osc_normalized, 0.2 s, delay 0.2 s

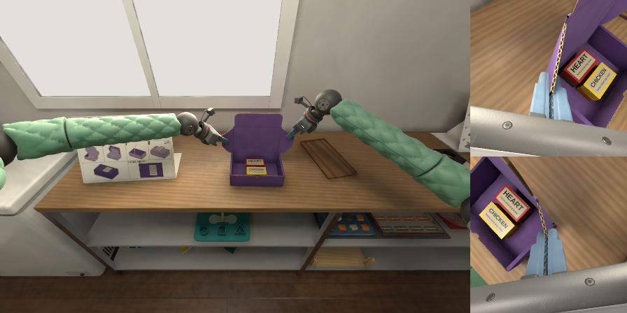R 834 -244 1015, 28 42 -87, 82 -57 -1, 2. L 840 43 984, 40 -65 -64, -85 -52 0, 2. Base. Head 0 40. Camera 150 -2 1479, 76 0 -65, 0 -100 0

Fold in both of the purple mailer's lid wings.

[-0.032, 0.030, -0.003, -0.004, -0.014, -0.224, 1.00, -0.031, -0.028, -0.005, -0.001, -0.018, 0.218, 0.99, 0.000, 0.000, 0.000, 0.000, 0.000]
